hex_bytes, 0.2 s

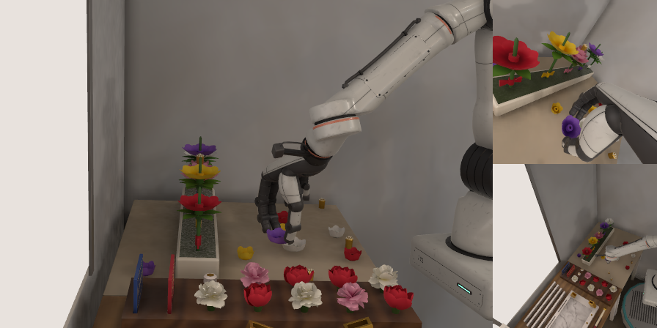R 93 472 1344, 0 100 0, -47 0 88, 51, tips 21 29 176, 33 101 178, 9 101 178, -14 58 87, -30 57 79. Base. Camera 553, 1 24 97, 100 -5 0

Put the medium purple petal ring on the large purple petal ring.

83498E64B800800800BC7800800800800800800800800800800800800800800800800800800
